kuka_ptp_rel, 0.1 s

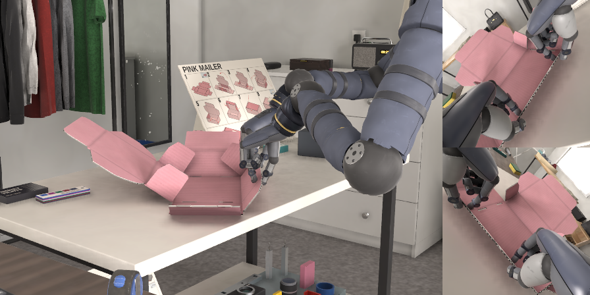R joints 44 28 -68 104 33 -58 27, 504 -2 57, 5 4 -100, 74 67 7, 0, tips 15 36 124, 16 56 125, 6 44 74, -10 40 66, -22 39 59. L joints 13 35 -42 126 5 -79 49, 445 140 57, 7 -1 -100, -99 7 -7, 0, tips 16 -35 124, 16 -56 126, 7 -43 74, -10 -40 66, -22 -39 60. Torso joints 718. Base. Camera -44 1423 413, 40 -89 -21, -91 -41 0

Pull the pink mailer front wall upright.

R: PTP_REL {A1 0.02, A2 -0.02, A3 0.01, A4 -0.08, A5 0.05, A6 0.03, A7 -0.05}
R: SET_thumb({thumb_x 0.5, thumb_y 5.4, thumb_z -3.6})
R: SET_index({index_x 1.0, index_y -4.9, index_z -3.5})
L: PTP_REL {A1 0.04, A2 -0.02, A3 0.01, A4 -0.07, A5 0.04, A6 0.01, A7 -0.03}
L: SET_thumb({thumb_x 1.2, thumb_y -5.9, thumb_z -3.4})
L: SET_index({index_x 1.5, index_y 5.2, index_z -3.5})
